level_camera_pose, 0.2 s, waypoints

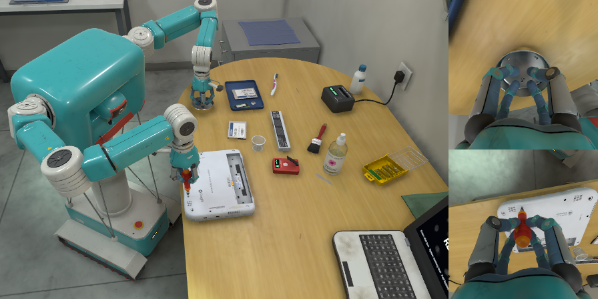R -88 799 710, 3 100 2, 72 -3 69, 17, tips 0 -15 121, 14 0 122, 0 14 122, -16 0 122. L -64 899 1207, 0 100 0, 16 0 -99, 22, tips 0 17 123, 18 0 123, 0 -18 123, -18 0 123. Base. Camera 1674, 2 69 72, 100 -3 0
R478700428503600502572497569017t500500500i500500500m500500500r500500500 L484725552500600500516500401022t500500500i500500500m500500500r500500500 B500500500

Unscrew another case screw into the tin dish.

R478701427501600503528497596002t500530477i461507464m505460463r539508465
